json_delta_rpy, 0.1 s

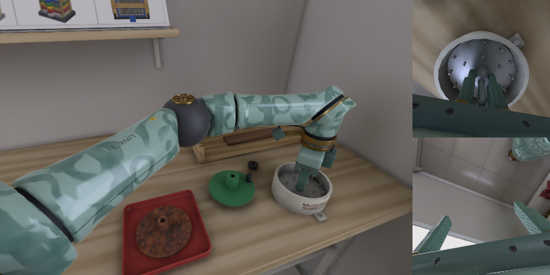R 207 -580 1108, 0 0 -100, 0 100 0, 110. L 622 72 921, 0 -2 -100, 100 4 0, 20. Base. Head 37 33. Camera 180 53 1295, 67 50 -54, 60 -80 0

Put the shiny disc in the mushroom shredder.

{"left": {"grip": 0.32}}
